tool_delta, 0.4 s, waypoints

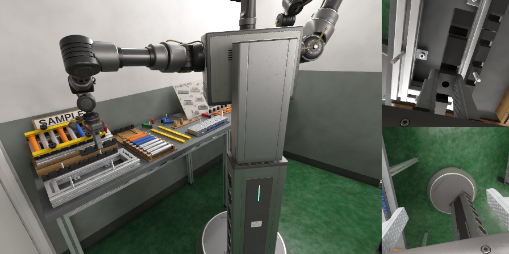R 497 102 1121, 0 100 0, 81 0 -58, 110. L -460 386 798, 0 100 0, -69 0 72, 20. Base. Camera 525, -3 38 93, 100 7 0

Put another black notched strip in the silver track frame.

R500500501500500500500 L647432510500501500495
